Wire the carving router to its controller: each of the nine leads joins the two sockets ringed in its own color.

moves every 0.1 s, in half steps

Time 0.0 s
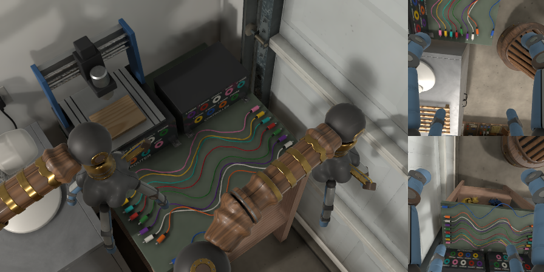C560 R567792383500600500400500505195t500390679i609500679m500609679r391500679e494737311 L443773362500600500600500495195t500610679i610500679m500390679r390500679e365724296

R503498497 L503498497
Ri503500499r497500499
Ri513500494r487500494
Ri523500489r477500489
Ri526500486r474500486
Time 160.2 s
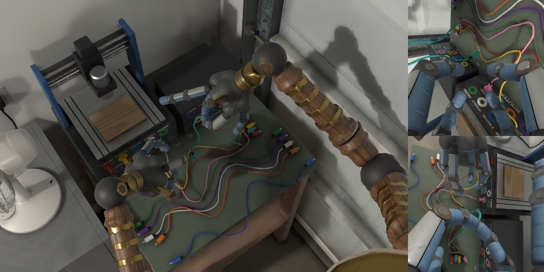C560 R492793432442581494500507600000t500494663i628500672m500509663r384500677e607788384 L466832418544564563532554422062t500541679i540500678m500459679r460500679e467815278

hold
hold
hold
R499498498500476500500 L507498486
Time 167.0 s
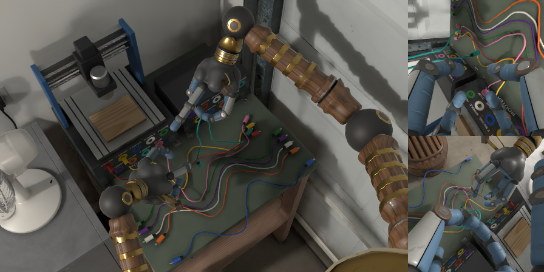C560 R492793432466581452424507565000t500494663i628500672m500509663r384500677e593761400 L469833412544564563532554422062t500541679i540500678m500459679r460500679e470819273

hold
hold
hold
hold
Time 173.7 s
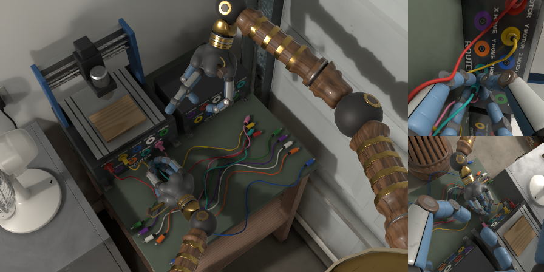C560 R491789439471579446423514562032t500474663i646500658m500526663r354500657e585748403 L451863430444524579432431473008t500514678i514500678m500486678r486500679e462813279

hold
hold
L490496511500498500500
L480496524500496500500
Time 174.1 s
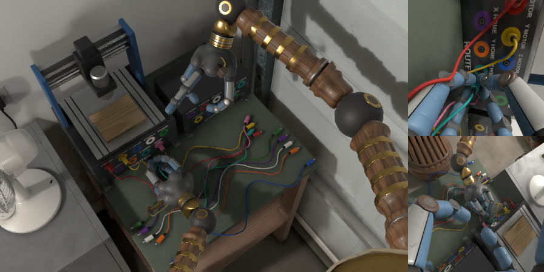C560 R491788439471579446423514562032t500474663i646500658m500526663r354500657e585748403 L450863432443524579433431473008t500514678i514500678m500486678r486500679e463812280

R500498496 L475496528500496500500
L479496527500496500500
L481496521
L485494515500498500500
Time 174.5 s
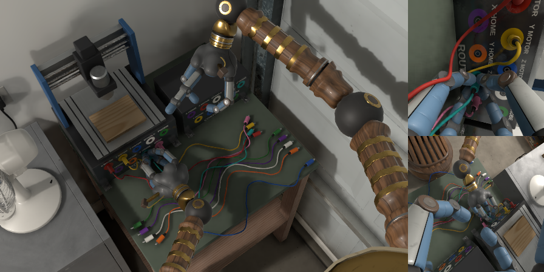C560 R491788439471579446423514562032t500474663i646500658m500526663r354500657e585748403 L446863438441525577433431471008t500514678i514500678m500486678r486500679e464807288

L490496507
hold
hold
L491496504
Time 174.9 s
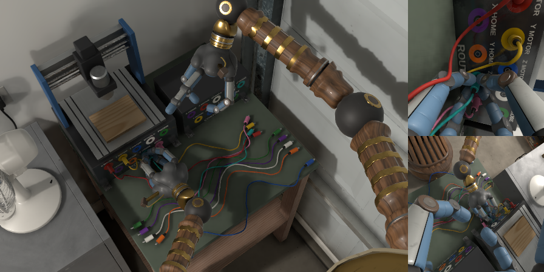C560 R491788439471579446423514562032t500474663i646500658m500526663r354500657e585748403 L446863439441525577433431471008t500514678i513500678m500486678r486500679e464807289

L490498507
L489498509
L486500513
L483498516497500497500
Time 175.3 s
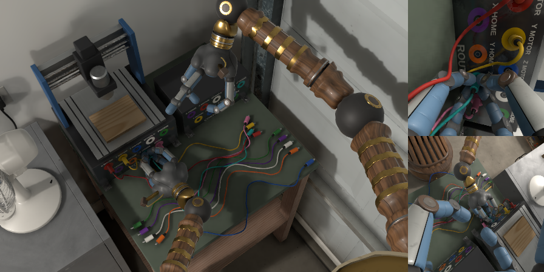C560 R491788438471579446423514562032t500474663i646500658m500526663r354500657e585748403 L445863439441525577433431471007t500513678i514500678m500486678r487500678e465806290

L480498520494498496500
L479502522497494499500
L480504524506490504500
L477506523510498507500
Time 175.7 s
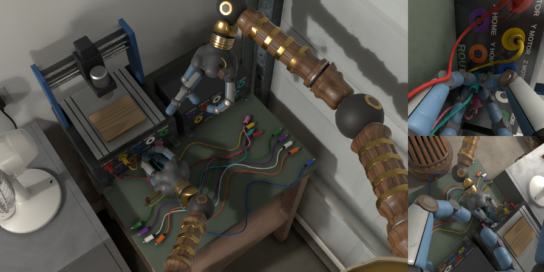C560 R492788438471579446423514562032t500474663i646500658m500526663r354500657e584748403 L445863439437523574435431467007t500514678i514501678m501487678r487500678e468804294

L476506519508510508500
L473502518500516500500
L471498519490514493500
L475500522491504495500
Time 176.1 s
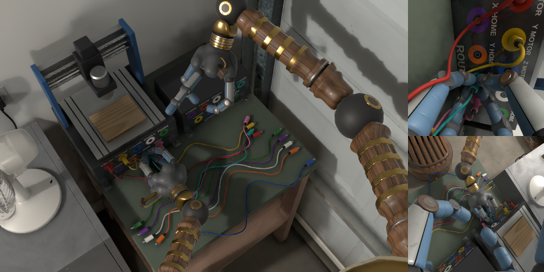C560 R491788438471579446423514562032t500474663i646500658m500526663r354500657e584748403 L445863439444523579433431472007t500513677i514500678m501486678r487499678e464806290

L480502524497494497500
L480502524497494499500
hold
hold
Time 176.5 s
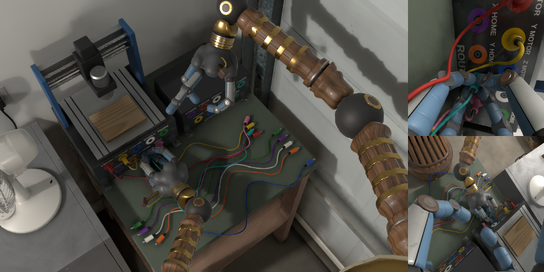C560 R492788438471579446423514562032t500474663i646500658m500526663r354500657e584748403 L445863439441523577434431470007t500513677i514500678m501486678r487499678e466805292

hold
L486500508497506497500t500482489i473500482m499528481r527501482e485490505
L494498496496508495500t500492495i485500491m499515490r514501491
L495498493497506497500t500502500i500500499m499500498r499501499
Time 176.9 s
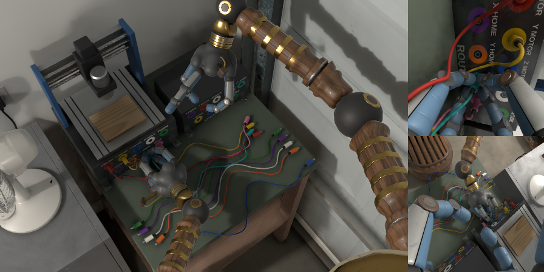C560 R491789439471579446423514562032t500474663i646500658m500526663r354500657e584748403 L445863439444525579432432473009t500514677i515500678m501485678r486499678e463806289

L498498495t500506501i505500501m499495500r494501501
L504496494t500507502i506500501m500495501r493501501
L509496490t500507503i505500501m500495501r493501502
Lt500505502i504500501m500496501r496500501
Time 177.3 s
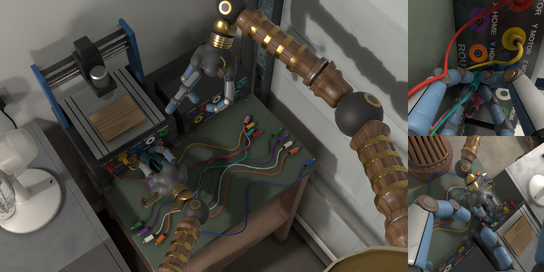C560 R491788439471579446423514562032t500474663i646500658m500526663r354500657e585748403 L446863438444526579432432474021t500521679i520500679m500480679r479500679e462807287

Lt500501500r500500501
Lt500499500r501500500
Lt500494499i495500500m500505500r506500499
Lt500494500r506500500
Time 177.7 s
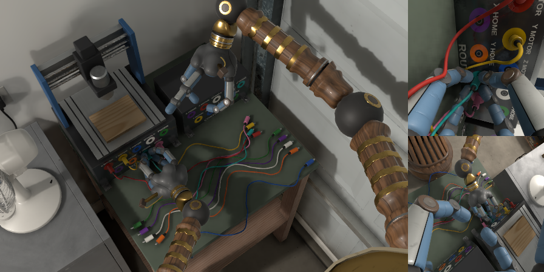C560 R491788439471579446423514562032t500474663i646500658m500526663r354500657e585748403 L446863438444526579432432474017t500518679i519500679m500481679r482500679e462807287

Lt500494500i494500500m500506500r506500500
Lt500495500i494500500m500506500r506500500
Lt500500499i499500499m500501499r507500499
Lt500490495i487500493m500513493r514500493
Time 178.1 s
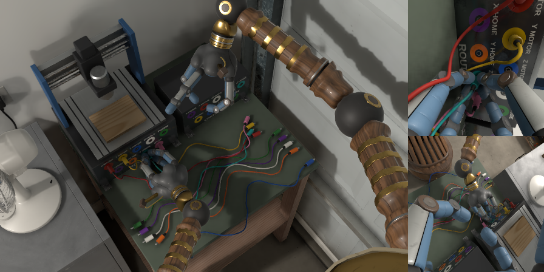C560 R491788439471579446423514562032t500474663i646500658m500526663r354500657e585748403 L446863438444526579432432474012t500516679i517500680m501484680r486500681e462807287

L499498498t500481489i475500484m500525484r525500483
Lt500481489i473500483m499526483r526500482
Li474500484m499526484
Lt500480488i471500481m499529481r528500480
Lt500478487i469500479m500531479r531500478
Lt500477485i467500477m500532477r533500476
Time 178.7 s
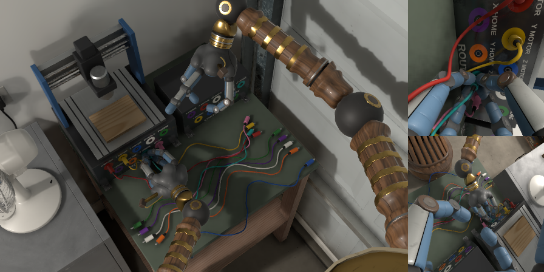C560 R491788439471579446423514562032t500474663i646500658m500526663r354500657e585748403 L446863438444525579432432474008t500513679i515500679m500486679r487500679e462807287

hold
L499500498
L495498504
L489498509497500497500
L483496516493500494500
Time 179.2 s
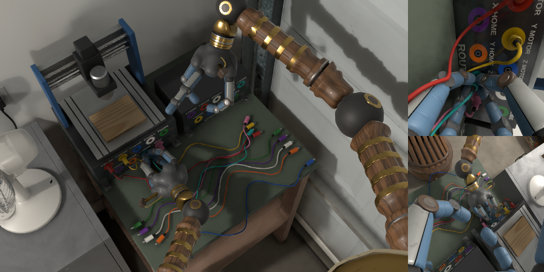C560 R491788438471579446423514562032t500474663i646500658m500526663r354500657e585748403 L446863438444526579432432474008t500513679i515500679m501486679r487500679e462807288

L485498520494496496500
L488502523503488501500
L487506521510490507500
L482508519514506511500
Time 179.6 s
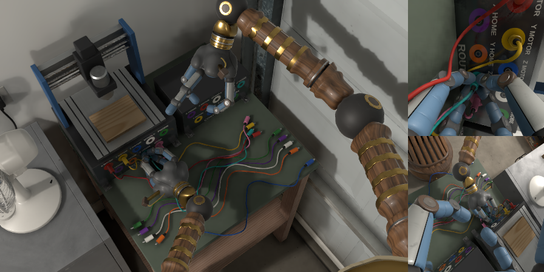C560 R491788438471579446423514562032t500474663i646500658m500526663r354500657e584748403 L446863439439525576434432469007t500514679i515501679m501487678r488500679e466805292

L478508514509518505500
L475502513496520495500
L478498514490512493500
L482500519494496496500
